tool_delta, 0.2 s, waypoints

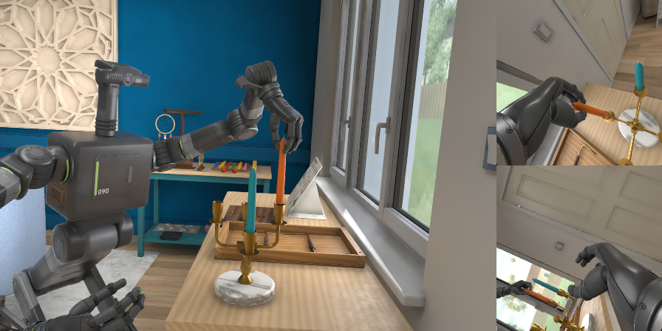R -206 331 625, 64 -42 64, 69 -5 -72, 50, tips 15 14 125, 24 79 125, 6 79 125, -10 40 66, -21 39 59. L 98 88 974, 0 100 3, -75 -2 67, 9, tips 15 -35 124, 24 -60 124, 6 -58 124, -10 -43 56, -22 -42 51. Base. Camera 499, 1 14 99, 100 -5 0

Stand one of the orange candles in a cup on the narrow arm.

R500500500500500500499t500500500i500500500m500500500r500501500l500500500 L500500506500500500491t503487496i498508498m500505497r500501500l500500501 B500500500
